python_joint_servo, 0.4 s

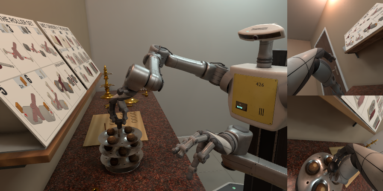R joints 106 45 -97 88 85 -101 131, 733 -204 218, 0 0 -100, 32 -95 0, 37, tips 14 25 134, 26 79 136, 7 78 135, -11 44 63. L joints 41 47 -47 115 -33 -71 94, 723 214 236, 89 2 -46, -44 -23 -87, 104, tips 9 10 133, 25 -111 135, 7 -113 136, -11 -44 71. Torso joints 578. Base. Camera 1027 575 558, -46 -85 -27, -87 49 -5
right.servo_j([1.843, 0.778, -1.691, 1.539, 1.477, -1.760, 2.292])
right.gripper.move(0.037)
right.move_thumb(0.014, 0.025, 0.134)
right.move_index(0.026, 0.079, 0.136)
right.move_middle(0.007, 0.078, 0.135)
right.move_ring(-0.011, 0.044, 0.063)
left.servo_j([0.718, 0.821, -0.829, 2.005, -0.581, -1.246, 1.637])
left.gripper.move(0.104)
left.move_thumb(0.009, 0.010, 0.133)
left.move_index(0.025, -0.111, 0.135)
left.move_middle(0.007, -0.113, 0.136)
left.move_ring(-0.011, -0.044, 0.071)
torso.move(0.578)
base.move(0.000, 0.000, 0.000)

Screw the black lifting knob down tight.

right.servo_j([1.801, 0.986, -1.673, 1.801, 1.228, -1.395, 1.786])
right.gripper.move(0.038)
right.move_thumb(0.014, 0.024, 0.134)
right.move_index(0.026, 0.078, 0.135)
right.move_ring(-0.010, 0.043, 0.070)
left.move_index(0.026, -0.113, 0.135)
left.move_middle(0.006, -0.113, 0.136)
